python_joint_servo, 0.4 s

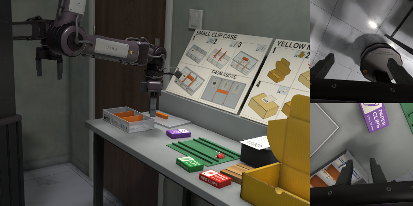R joints -16 -5 15 100 3 -83 36, 348 -300 878, 0 1 -100, -82 -58 0, 34. L joints -3 -1 9 96 -1 -93 -8, 432 279 932, 0 0 -100, 0 -100 0, 110. Torso joints 945. Base. Camera -912 -1031 1274, 84 48 -24, 50 -86 4
right.servo_j([-0.281, -0.090, 0.257, 1.738, 0.055, -1.447, 0.628])
right.gripper.move(0.034)
left.servo_j([-0.056, -0.010, 0.153, 1.672, -0.013, -1.616, -0.140])
left.gripper.move(0.110)
torso.move(0.945)
base.move(0.000, 0.000, 0.000)

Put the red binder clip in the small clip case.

right.servo_j([-0.200, -0.143, 0.579, 1.669, 0.046, -1.427, 0.570])
